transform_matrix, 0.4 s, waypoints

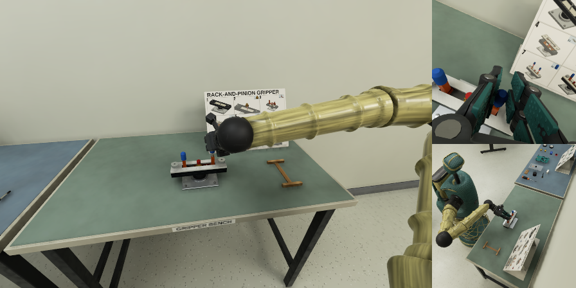R 658 -138 160, 82 7 -57, 8 -100 0, 17. Head -14 32. Camera 137 -22 488, 82 -21 -53, -24 -97 0
matrix: 0.571 0.083 0.817 0.658 0.051 -0.997 0.065 -0.138 0.820 0.005 -0.573 0.160; gripper: 0.017
head: -0.247 0.556

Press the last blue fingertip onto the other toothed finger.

matrix: 0.571 0.082 0.817 0.658 0.051 -0.997 0.065 -0.139 0.820 0.005 -0.573 0.154; gripper: 0.000
